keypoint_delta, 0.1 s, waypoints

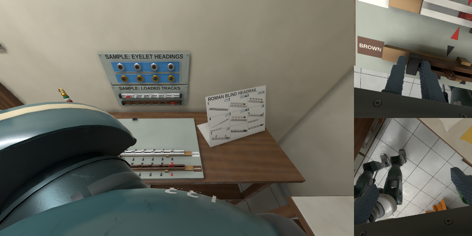R 405 124 -112, 0 100 0, 77 0 -64, 110. L -393 556 258, -1 100 1, 100 0 2, 23. Base. Head 40 43. Camera 614, 0 68 73, 100 0 0

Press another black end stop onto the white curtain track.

R500500499500500502500501502 L500485502502500497502500497 B500500500 E500500
